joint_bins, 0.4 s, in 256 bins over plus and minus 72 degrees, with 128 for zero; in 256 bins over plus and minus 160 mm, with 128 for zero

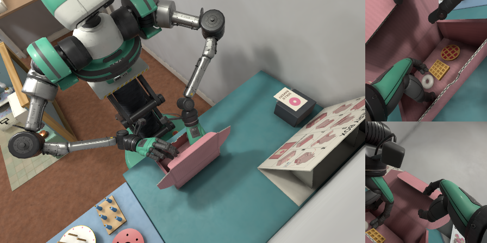R joints 64 54 -97 115 -64 -51 125, 533 -56 891, 79 38 -49, 44 22 87, 48, tips 15 17 124, 24 76 125, 9 82 123, -10 39 64, -21 39 59. L joints 90 37 -112 103 36 -47 73, 515 53 757, 1 -1 -100, -94 35 -1, 62, tips 14 -6 124, 23 -83 125, 6 -83 125, -10 -41 63, -22 -39 57. Torso joints 223. Camera 921 -145 1633, -53 23 -82, 60 78 -17

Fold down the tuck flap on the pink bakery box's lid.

128 127 128 127 129 128 128 119 128 128 128 128 128 128 128 125 129 128 129 129 128 128 128 128 128 128 128 128 128 128 154 128 129 129 128 128 128 128 128 128 128 128 129 128 128 128 128
